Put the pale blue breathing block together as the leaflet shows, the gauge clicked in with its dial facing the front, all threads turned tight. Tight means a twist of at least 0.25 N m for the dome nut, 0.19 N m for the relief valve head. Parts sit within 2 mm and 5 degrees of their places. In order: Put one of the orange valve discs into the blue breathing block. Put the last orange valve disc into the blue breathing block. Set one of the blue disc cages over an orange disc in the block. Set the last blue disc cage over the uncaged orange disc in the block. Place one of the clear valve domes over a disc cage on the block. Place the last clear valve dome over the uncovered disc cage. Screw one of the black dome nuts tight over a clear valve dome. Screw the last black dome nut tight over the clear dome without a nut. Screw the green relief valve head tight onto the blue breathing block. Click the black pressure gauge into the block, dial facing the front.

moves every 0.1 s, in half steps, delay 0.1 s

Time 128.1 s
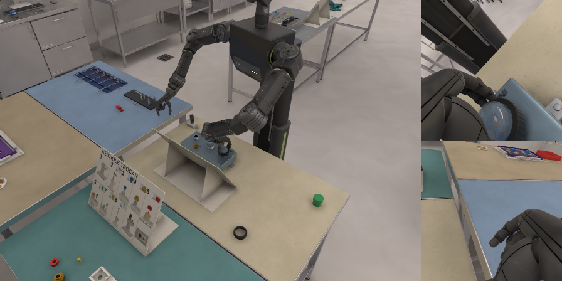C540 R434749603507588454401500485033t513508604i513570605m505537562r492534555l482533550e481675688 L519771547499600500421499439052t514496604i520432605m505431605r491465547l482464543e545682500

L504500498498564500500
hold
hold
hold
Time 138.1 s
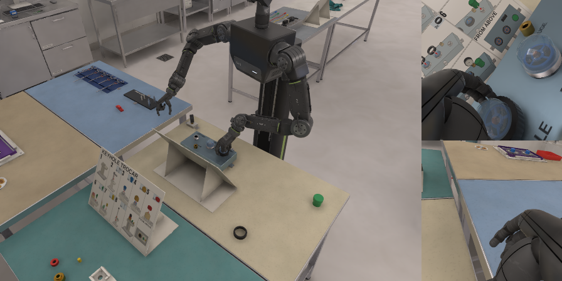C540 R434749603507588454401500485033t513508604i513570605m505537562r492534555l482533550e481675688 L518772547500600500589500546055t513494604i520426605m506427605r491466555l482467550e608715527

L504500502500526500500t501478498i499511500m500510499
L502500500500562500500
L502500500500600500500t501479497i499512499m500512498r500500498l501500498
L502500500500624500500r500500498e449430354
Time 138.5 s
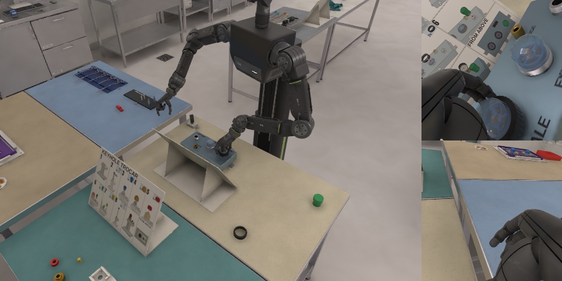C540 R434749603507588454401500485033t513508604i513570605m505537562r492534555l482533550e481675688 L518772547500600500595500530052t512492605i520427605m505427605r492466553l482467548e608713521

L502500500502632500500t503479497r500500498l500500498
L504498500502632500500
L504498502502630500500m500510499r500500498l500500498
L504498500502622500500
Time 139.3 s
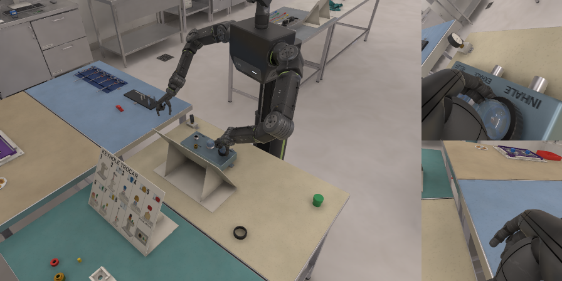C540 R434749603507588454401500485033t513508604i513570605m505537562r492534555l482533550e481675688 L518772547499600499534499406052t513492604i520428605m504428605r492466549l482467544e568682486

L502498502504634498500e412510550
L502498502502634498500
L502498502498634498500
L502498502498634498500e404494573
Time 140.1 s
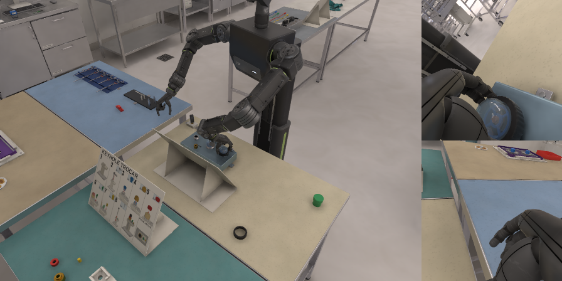C540 R434750603507588454401500485033t513508604i513570605m505537562r492534555l482533550e481675688 L518772547499600501405500470052t514492604i520428605m504428605r492465548l482466544e539682505

L504498500498508500500
hold
hold
Lt500489499i499505500m500505499
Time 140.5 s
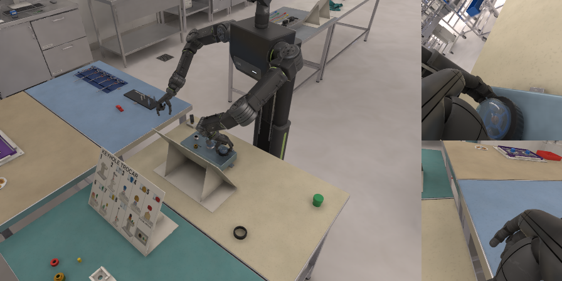C540 R434749603507588454401500485033t513508604i513570605m505537562r492534555l482533550e481675688 L518772547500600500402500481052t513493604i520428605m506428605r492464547l482465543e537682507

L502498500500498500500t501500500i499500500m499500500
L504498500t500501500i500499500m500499500
L504498502500492500500t500501500i500498500m500499500
L504498502500456502500t500501500i500498500m500498500e518500478
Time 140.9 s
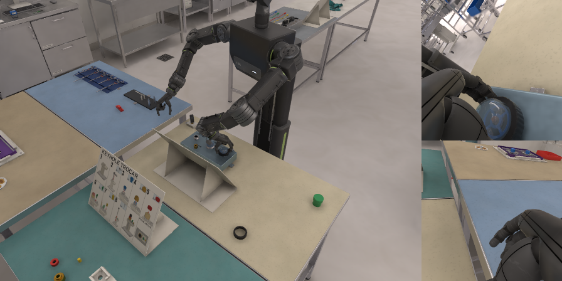C540 R434749603507588454401500485033t513508604i513570605m505537562r492534555l482533550e481675688 L518772547500600500402500480056t513495604i520427605m505426605r492464547l482465543e537682507

L504500502500418502500t500502500i500497500m500497500
L504500498500390500500t500506500i500496500m500495500r500501503l500502502
L504500498502380500500m500497500l500502505e577508439
L504498498502378500500t500503500r500501506l500501503
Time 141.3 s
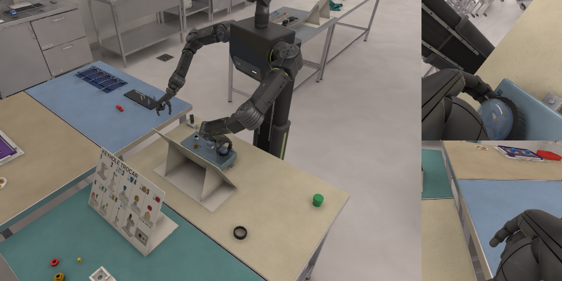C540 R434749603507588454401500485033t513508604i513570605m505537562r492534555l482533550e481675688 L518772547500600499424499436064t512499604i520423605m505422605r492465548l482466544e544683501

L502498498502376502500t500499500l501500502
L502498498502376502500l501500501e586496448
L502498500502378502500r500500502
L502500498500382502500l500500501
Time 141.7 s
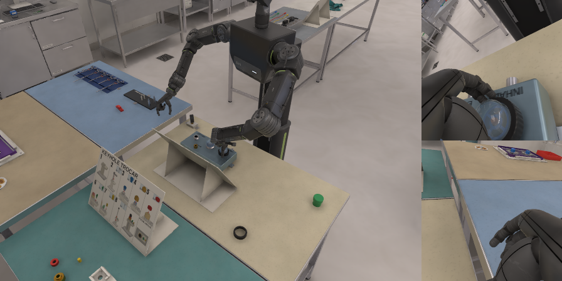C540 R434749603507588454401500485033t513508604i513570605m505537562r492534555l482533550e481675688 L518772547500600499489499401065t512500604i520422605m505422605r492466553l482467547e558683491

L502498502502388502500r500500502l500500501e578510477
L503496506504392502500l500500501e619552501
L503496506504392504500l500500501
L504498500502388504500l500500502
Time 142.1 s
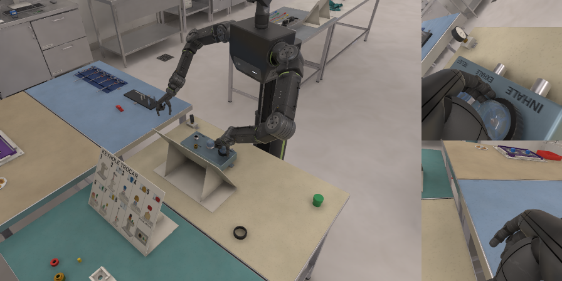C540 R434749603507588454401500485033t513508604i513570605m505537562r492534555l482533550e481675688 L518772548501600500555499417065t512500604i520422605m505422605r492466555l482467548e573685486

L504498496498382504500
L501498494498376502500
L501500492498374502500
L501500492496374502500e573576640
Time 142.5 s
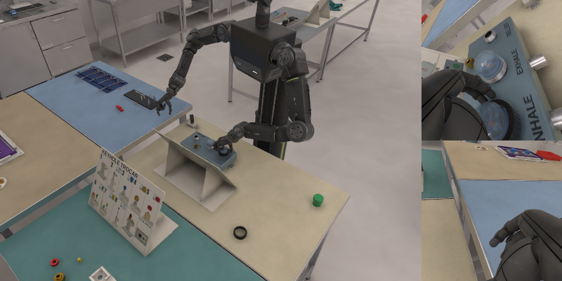C540 R435749603507588454401500485033t513508604i513570605m505537562r492534555l482533550e481675688 L518772548501600501597499474065t512500604i520422605m505422605r492466556l482467550e598702500

L501500494496374502500e546568648
L504500496496398502500
L504498498496438502500
L504500500
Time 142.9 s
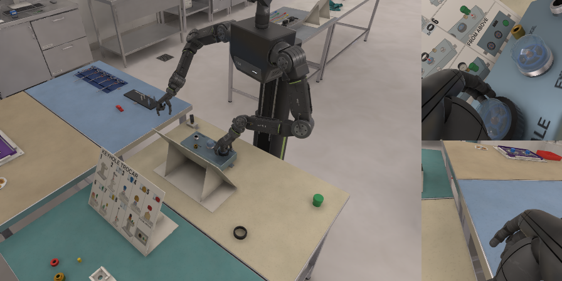C540 R434749603507588454401500485033t513508604i513570605m505537562r492534555l482533550e481675688 L518772547500600501591499541065t512500604i520422605m505422605r492466556l482467550e608714523

hold
hold
hold
hold
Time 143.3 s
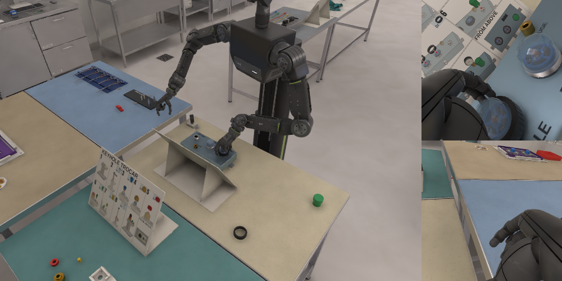C540 R434749603507588454401500485033t513508604i513570605m505537562r492534555l482533550e481675688 L518772547500600500588500547065t512500604i520422605m505422605r492466556l482467550e608715528

Lt500497500i500505500m500503500
Lt500494500i500507500m500505500
L502498500500502500500m500505500
Lt500495500i500502500m500505500
Lt500495500m500505500
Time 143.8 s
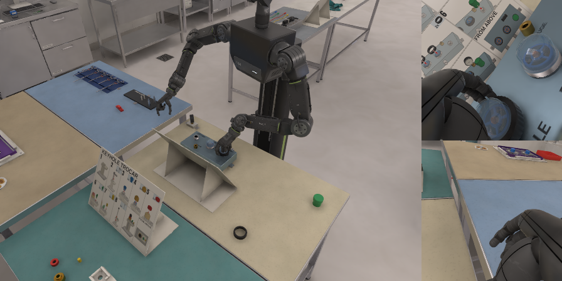C540 R434749603507588454401500485033t513508604i513570605m505537562r492534555l482533550e481675688 L518772547500600500588500547056t513495604i520427605m505426605r492466556l482467550e608715528

L504498500500504500500t500497500i499503500m500501500
L504498500500510500500t500489500i499507500m500504499r500500498l500500499
L504500500500526500500t501481499i499511500m500509499l501500498
L502500500500562500500t500479498i499513500m500510499r500500497
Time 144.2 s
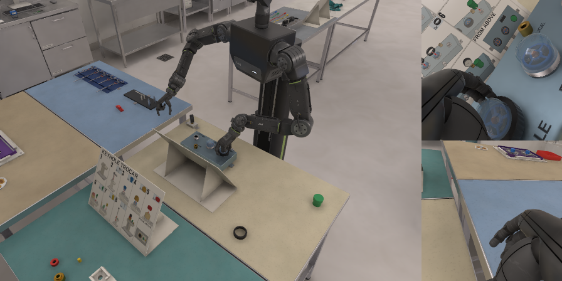C540 R434749603507588454401500485033t513508604i513570605m505537562r492534555l482533550e481675688 L518772547500600500590500544054t513494604i520427605m505427605r492466555l482467550e608715527

L502500500500600500500t500479497i499513499m500511498l501500498e475450378
L502500500502624500500r500500498l500500498
L504500500502632500500t502479497r500500498l500500498
L504498500502632500500t503478497r500500498l500500498
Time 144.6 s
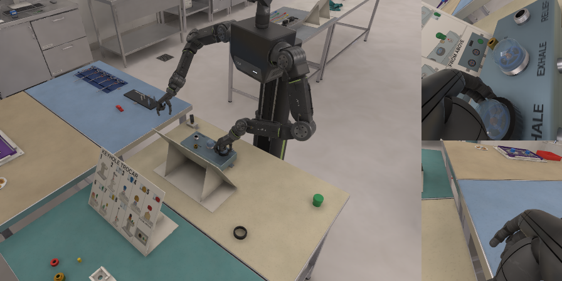C540 R435749603507588454401500485033t513508604i513570605m505537562r492534555l482533550e481675688 L518772547500600499600500493052t511493604i520429605m504428605r492466552l483467547e604708509

L504498500502630500500
L504498498502622500500t505478498i500510500r500500498l500499498e329380409
L501498494502614498500e334394447
L501500490498612498500t506477497m501508499r500500498
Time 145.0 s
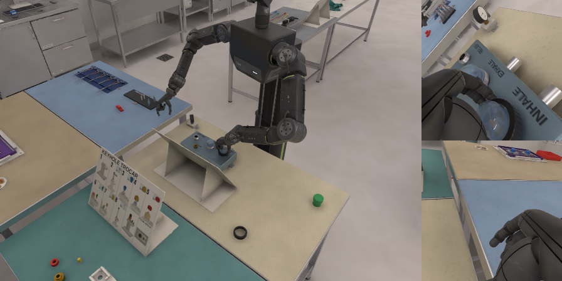C540 R434749603507589454401500485033t513508604i513570605m505537562r492534555l482533550e481675688 L519772548499600500563500423052t510494604i519431605m504429605r492466550l482467545e582691489

L501498494498620498500
L502498500502630498500t501479497i499513499m500510499r499499499l500499499e413502538
L502498500504634498500
L502500502502634498500e401502559
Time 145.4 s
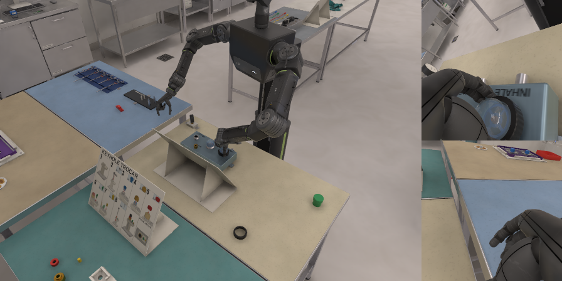C540 R434749604507588454401500485033t513508604i513570605m505537562r492534555l482533550e481675688 L518772546499600499495499400052t514492605i520428605m505427605r492466548l482466544e562683489

L500498502500634498500r500499499
L502498502498634500500
L502498502498634500500e412490572
L502498502496608500500
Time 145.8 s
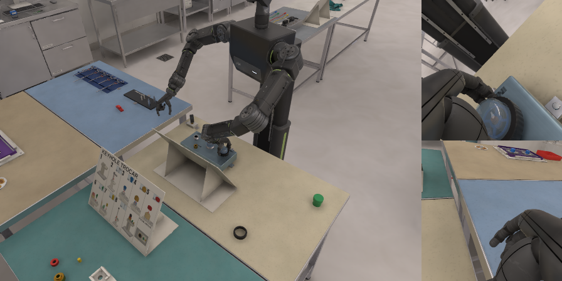C540 R434750603507588454401500485033t513508604i513570605m505537562r492534555l482533550e481675688 L518772547499600501422500437052t514493605i520428605m505428605r491465547l482465543e546683500

L502498500496564500500t499478497i499512499
hold
hold
hold
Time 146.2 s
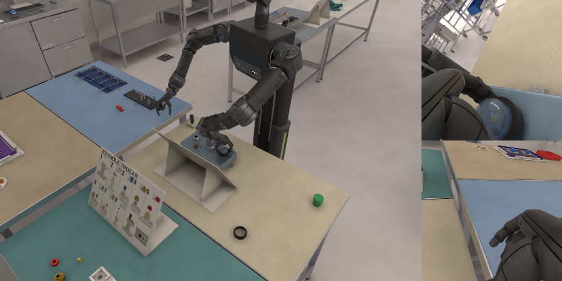C540 R434749603507588454401500485033t513508604i513570605m505537562r492534555l482533550e481675688 L518772547500600500402500480052t513493604i520429605m505428605r492464547l482465543e537682507

L502498500500500500500
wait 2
Lt500489500i500506500m500505500
Lt499500500i500501500m500501500
L504498502t500501500i500499500m500499500
L504500502500492500500t500501500i500498500m500498500
L504500502500456500500t500501500i500498500m500498500
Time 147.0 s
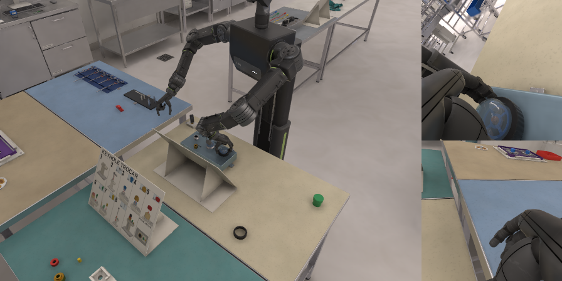C540 R434749603507588454401500485033t513508604i513570605m505537562r492534555l482533550e481675688 L518772547500600500402500481055t513495605i520428605m505427606r492464547l482465543e537682507

L504500500500416502500t500502500i500497500m500497500e546506456
L504498500500390502500t500505500i500496500m500496500r500500502l500500501
L504498498502380502500r500501503l500502505
L504498498502378500500t500502500r500502504l500501503e583504440
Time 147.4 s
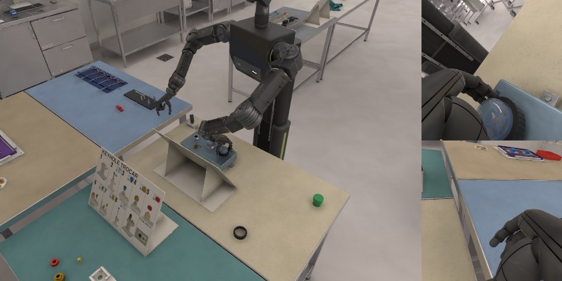C540 R434749603507588454401500485033t513508604i513570605m505537562r492534555l482533550e481675688 L518772547499600499418499443061t513498605i521424605m505424606r492464548l482465543e544683501

L502500498502378500500i499499500r500501505
L502500498502378500500t500499500l500500501
L502500500502378502500r500500503e578492457
L502498498500382502500
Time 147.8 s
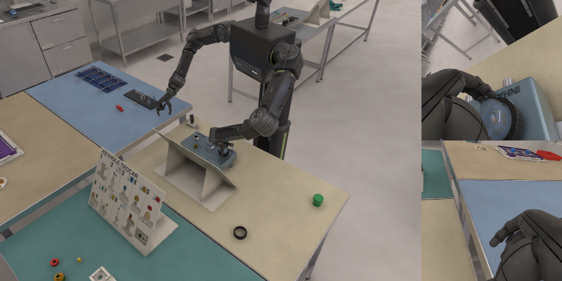C540 R434749603507588454401500485033t513508604i513570605m505537562r492534555l482533550e481675688 L518772547500600499480499402065t513500605i520422605m505422606r492466553l482466547e559684491

L504498502502388502500r500500502l500500501e574504475
L505496506504392504500r500500501l500500501e619552501
L503496508504392504500m501500500l500500501
L502496502502386504500l501501502
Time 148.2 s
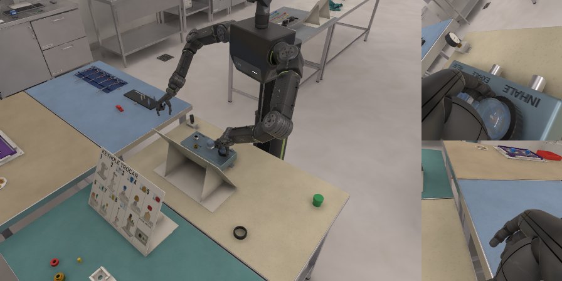C540 R434750603507588454401500485033t513508604i513570605m505537562r492534555l482533550e481675688 L518772547501600499548499412065t513500605i520422605m505422606r492466555l481467548e573685487

L502498496498382502500
L501500492498378502500
L501500492496374502500
L501500494496374502500
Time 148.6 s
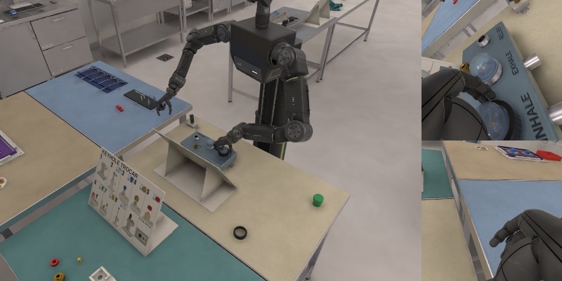C540 R435749603507588454401500485033t513508604i513570605m505537562r492534555l482533550e481675688 L518772548501600501593499464065t513500605i520422605m506422606r492466555l482468550e598702500

L504500496496374502500
L506500495496398502500
L506498497496438502500
hold
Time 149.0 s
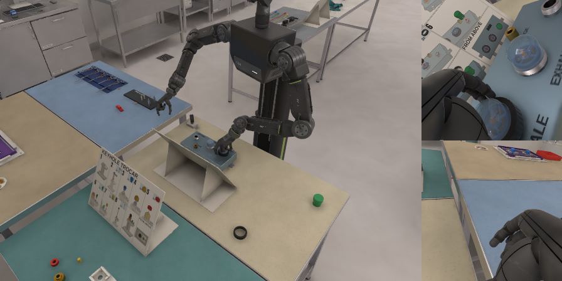C540 R434749603507588454401500485033t513508604i513570605m505537562r492534555l482533550e481675688 L518772547500600501593499537065t513500605i520422605m506422606r492466555l482468550e609714525

hold
hold
hold
Lt500495500i500504500m500504500
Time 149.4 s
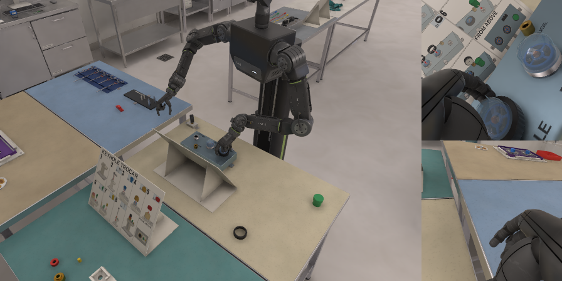C540 R434749603507588454401500485033t513508604i513570605m505537562r492534555l482533550e481675688 L518772547500600500588500547065t513500605i520422605m506422606r492466555l482468550e609716529

hold
Li500504500m500505500
L502500500500502500500t500496500i500504500m500505500
Lt500496500i500504500m500500499
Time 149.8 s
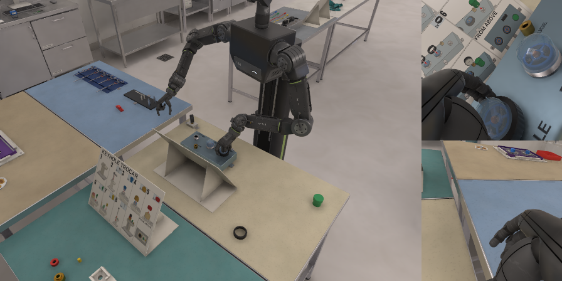C540 R434749603507588454401500485033t513508604i513570605m505537562r492534555l482533550e481675688 L518772547500600500588500547057t513495605i520426605m506426606r492466555l482468550e609716530

L504500500500504500500t499500500i501500500m500500499
L504500500500510500500t500492500i500503500m500504499r500500499e498494478
L502500500500526500500t501485499i500507500m499509499r500500497l500500498
L502500500500562500500t501479498i499511500m499512499l501500498
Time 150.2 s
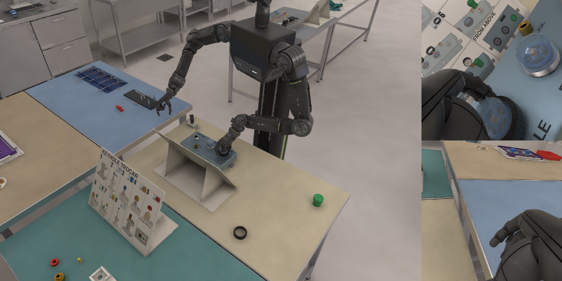C540 R434749603507588454401500485033t513508604i513570605m505537562r492534555l482533550e481675688 L518772547500600500590500544055t513494605i520426605m506426605r492466555l482468550e609715528

L502500500500600500500l501500498
L502498500502624500500t502479497i499511499m501512498r500500498l501500498
L502498502502632500500m501511498r500500498e420414349
L504498502502632500500r500500498l500500498
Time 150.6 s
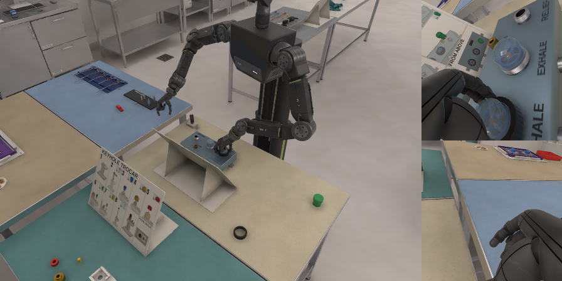C540 R435749603507588454401500485033t513508604i513570605m505537562r492534555l482533550e481675688 L518772547500600499600500493052t511493605i519428605m504428605r492466552l483468547e605708510

L504498502502632500500r500500498l500500498
L504498500502624498500
L503498494500616498500t506477498i500508500r500500498l500499498e339400450
L501498492500616498500
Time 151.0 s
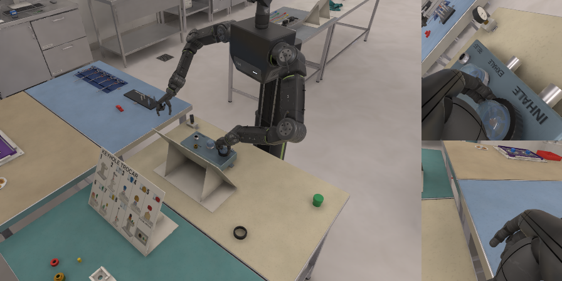C540 R434749603507589454401500485033t513508604i513570605m505537562r492534555l482533550e481675688 L518772547499600499563500422052t510494604i519430605m505429605r492467550l483468545e582690489

L502498496500624498500
L502498500502630498500t501480497i500512499r500499499l500499499
L504498502502634498500e406506549
L502498502502634498500
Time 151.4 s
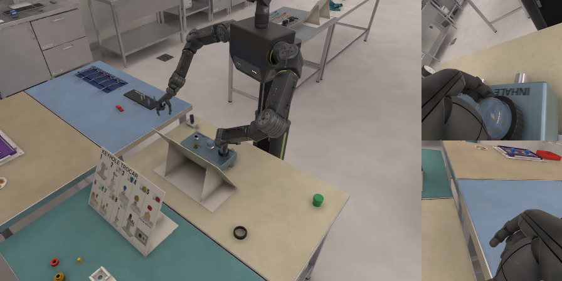C540 R434749604507588454401500485033t513508604i513570605m505537562r492534555l482533550e481675688 L518772546499600499493499400052t514492605i519427605m505428605r492466548l482466543e562684489

L502498502500634498500e400496565
L502498502498634498500t503479497i499510500r499499499l500499500
L502498500498632500500e414488570
L502498500498604500500
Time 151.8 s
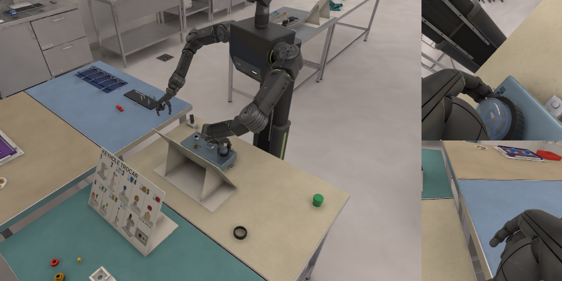C540 R434749603507588454401500485033t513508604i513570605m505537562r492534555l482533550e481675688 L518772547499600501421500439052t513493604i520428605m505429605r492465548l482466543e545684500

L502498500498560500500
hold
hold
Lt499479497m500510499r500499500
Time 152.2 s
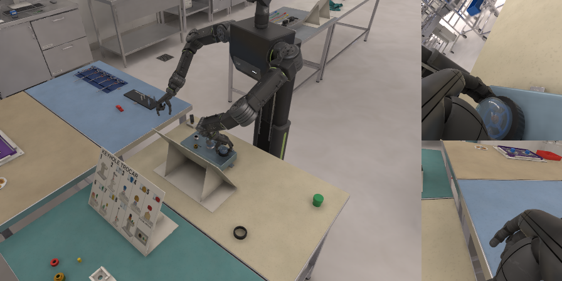C540 R434749603507588454401500485033t513508604i513570605m505537562r492534555l482533550e481675688 L518772547500600500402500481052t514493604i519428605m505429605r491465547l482465543e538682507

hold
Lt500490500i500505500m500505500
Lt501500500i500499500m500500499r500501500
L504498500500498500500t501501500m500499500
Lt501501500i500498500m500499500
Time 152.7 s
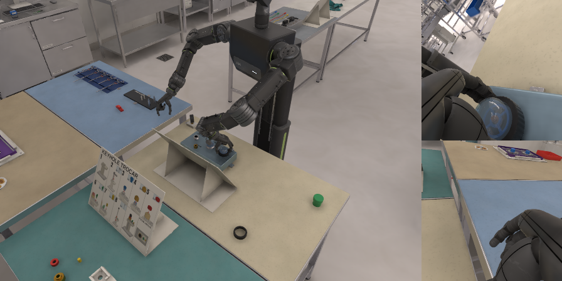C540 R434749603507588454401500485033t513508604i513570605m505537562r492534555l482533550e481675688 L518772547500600500402500481054t513494605i519427605m505428605r491464547l482465543e537682507

L506500499500472500500t500502500i500498500m500498500
L506500499500432502500t501503500i500497500m500497500
L504500500500398502500t500505500i500496500m500496500r500500502l500500502e559506446
L504498498500382500500i500498500r500501505l500502504
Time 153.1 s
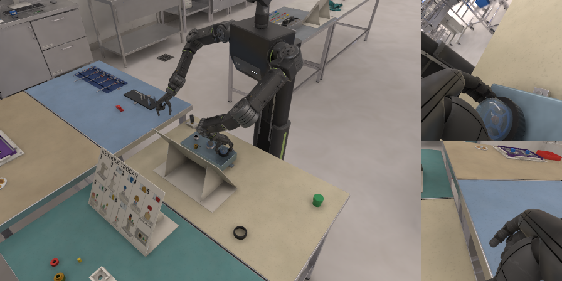C540 R434749603507588454401500485033t513508604i513570605m505537562r492534555l482533550e481675688 L518772547500600500406500465059t513497605i519425605m505425605r491465547l482465543e540683505

L504498500502378500500t499502500l500501503
L502498500502376502500t499500500l501501504e585502442
L502500500502378502500r500500502l501501503
L502498500502378502500
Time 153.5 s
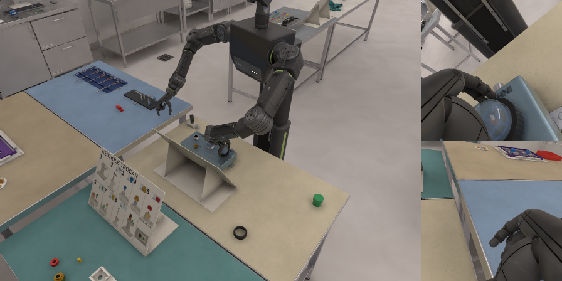C540 R434749603507588454401500485033t513508604i513570605m505537562r492534555l482533550e481675688 L519772547500600499455499411065t513500605i519423605m505423605r491466552l482466547e554684494

L502498498502380502500t500499500r500500502e573490461
L504498500502382502500r500500502l500500501e574498471
L504498504504388502500e595528489
L503496508506392503500
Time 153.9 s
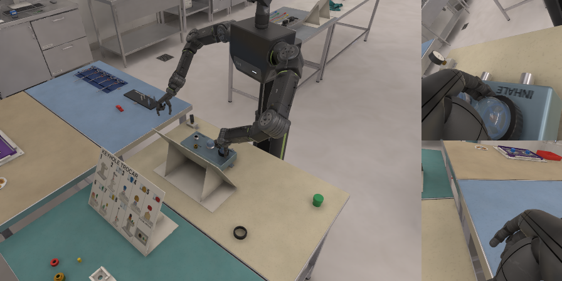C540 R434749603507588454401500485033t513508604i513570605m505537562r492534555l482533550e481675688 L518772546501600498527498404064t513500605i519423605m505423605r492466555l482467549e567683487

L503496506504392504500
L502498500500386504500
L502500496498380502500
L501500492496376502500
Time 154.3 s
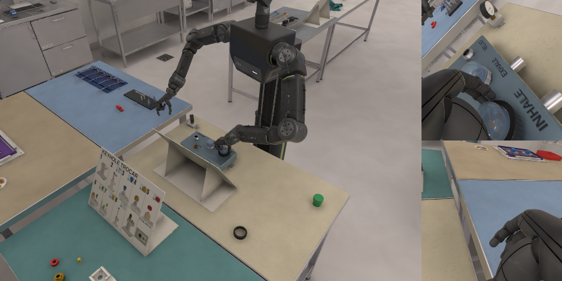C540 R434749603507588454401500485033t513508604i513570605m505537562r492534555l482533550e481675688 L518772548501600501581500442064t513499605i519423605m505422605r492466555l482467550e590696493

L501500494496374502500
L503500494496374502500e560570647
L504500498498384502500
L504498498496422502500
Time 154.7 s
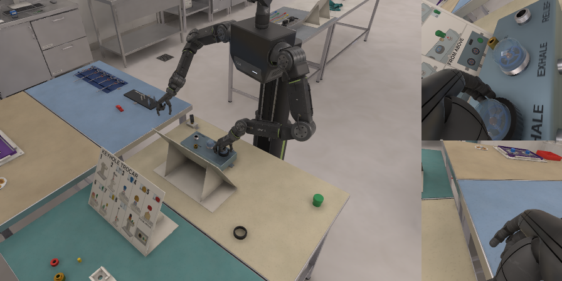C540 R434749603507588454401500485033t513508604i513570605m505537562r492534555l482533550e481675688 L518772547501600501599499514064t513499605i519423605m505422605r492466555l482467550e607711516

L504498500496460502500
hold
hold
hold
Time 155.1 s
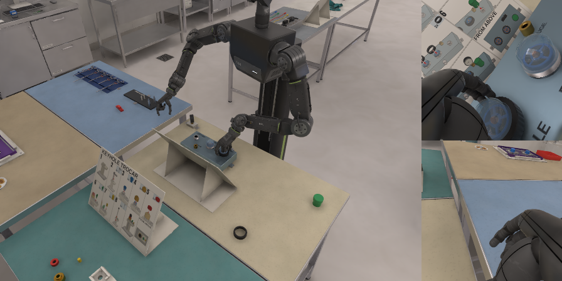C540 R434749603507588454401500485033t513508604i513570605m505537562r492534555l482533550e481675688 L518772547500600500588500547064t513499605i519423605m505422605r492466555l482467550e609715528

hold
Lm500501500
L502500500500502500500t500495500i500504500m500505500
hold
Lt500495500i500504500m500505500
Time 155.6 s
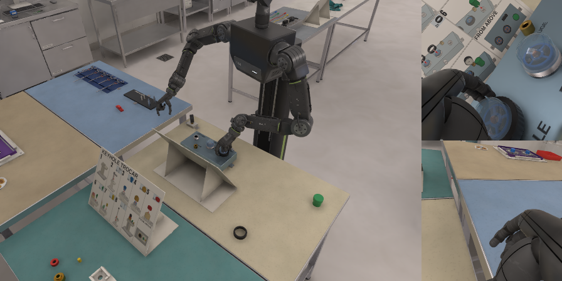C540 R434749603507588454401500485033t513508604i513570605m505537562r492534555l482533550e481675688 L518772547499600500588501547062t513498605i519423605m505424605r492466555l482467550e609716528

L504500500500502500500t500495500i500504500m501500500
Li501500500
L504498500500502500500t500494500i500503500m500504500
L502498500500508500500t500486499i500507500m500509499r500500498l500500498
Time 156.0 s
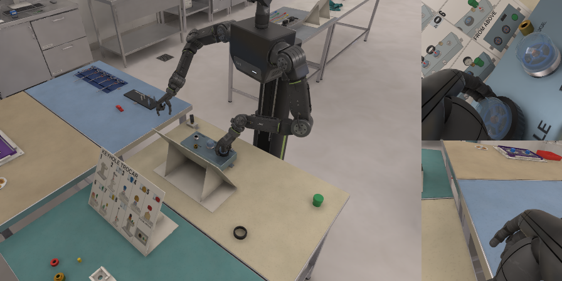C540 R434749603507588454401500485033t513508604i513570605m505537562r492534555l482533550e481675688 L518772547500600500589500546055t513494605i520426605m505426605r492466555l482467550e609715528

L502500500500518500500t500480498i499511500m500512498l501500498
L502500500500552500500m500511498r500500497
L502500500500586500500t501479497i499512499m500512498l501500498e482456391
L504500500500610500500i499511499r500500498
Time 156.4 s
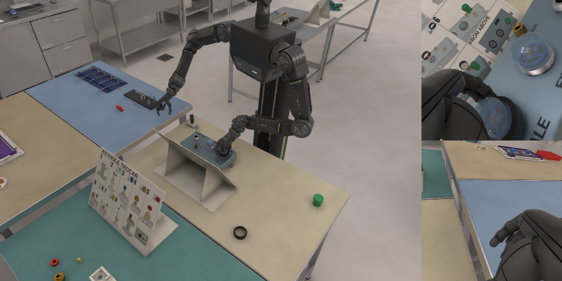C540 R434749603507588454401500485033t513508604i513570605m505537562r492534555l482533550e481675688 L518772547500600499594500534052t512492605i520427606m505428605r492466553l483467548e608714524

L504500500502620500500r500500498l500500498
L504498500502622500500
L504498502502620500500r500500498l500500498
L504498502502614500500
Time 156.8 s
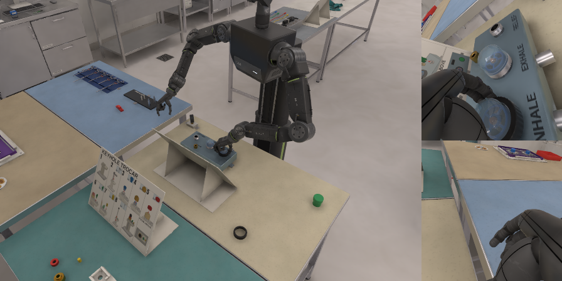C540 R434749603507588454401500485033t513508604i513570605m505537562r492534555l482533550e481675688 L518772547500600499593500464052t512493604i520428605m505428605r492466551l482467546e599702500

L504498500502608498500t504478497r500499498l500499498
L502500496500604498500
L501500494498602498500t506477498i499508500r500499498
L502498496500606498500
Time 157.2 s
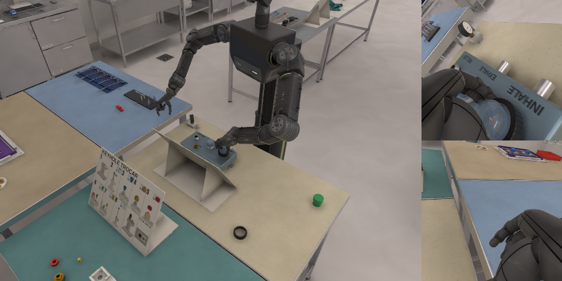C540 R434749603507589454401500485033t513508604i513570605m505537562r492534555l482533550e481675688 L518772547499600500548500412052t511494604i520429605m504429605r492466549l482466544e573685487

L502498498502614498500
L504498500502618498500t500479497i499512499r500499499l500499499
L502498500502620498500e414506550
L502498500500602498500
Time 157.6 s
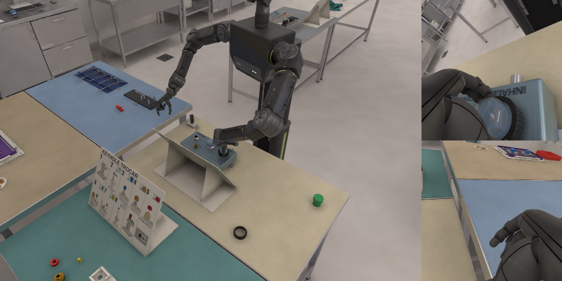C540 R434749604507588454401500485033t513508604i513570605m505537562r492534555l482533550e481675688 L518772547499600500482500402052t515492605i519427605m504428605r492465547l482466543e559683491

L502498500500564500500
Lt494480497r499499500
Lt490480497i501511500
Lt488479497
